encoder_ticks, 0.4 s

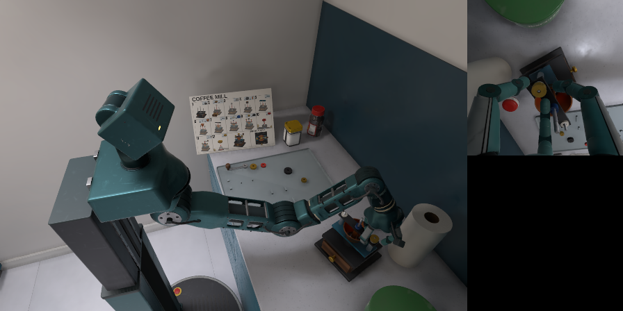R joints 8 64 69 -19 -96 -158, 668 -121 182, 0 0 -100, -79 62 0, 40, tips 0 -39 153, 20 12 152, -20 12 152. Torso joints 646. Base. Camera 179 -502 991, 12 72 -68, 98 -20 -4
2142,2775,2830,1835,952,247,40,0,-39,153,20,12,152,-20,12,152,646,0,0,2048

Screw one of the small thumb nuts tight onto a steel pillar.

2142,2776,2831,1836,952,244,20,0,-25,154,11,7,151,-11,7,151,646,0,0,2048
